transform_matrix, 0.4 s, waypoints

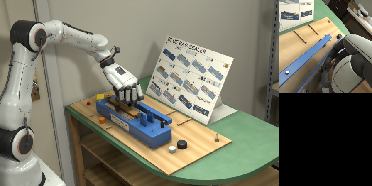R 609 99 80, 0 -1 -100, 26 -96 1, 8, tips 22 46 154, 27 87 157, 9 63 99, -14 58 88, -31 58 79. Base. Camera -321 -1293 960, 52 73 -44, 80 -60 -5
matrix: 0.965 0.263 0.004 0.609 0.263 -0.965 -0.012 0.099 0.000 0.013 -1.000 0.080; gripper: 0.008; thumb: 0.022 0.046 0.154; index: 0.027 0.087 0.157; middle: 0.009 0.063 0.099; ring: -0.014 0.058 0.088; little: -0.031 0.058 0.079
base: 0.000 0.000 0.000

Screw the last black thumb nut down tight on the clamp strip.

matrix: 0.965 0.263 0.004 0.610 0.263 -0.965 -0.013 0.100 0.001 0.013 -1.000 0.080; gripper: 0.016; thumb: 0.023 0.041 0.154; index: 0.027 0.091 0.157; middle: 0.009 0.063 0.098; ring: -0.014 0.058 0.087; little: -0.030 0.058 0.079
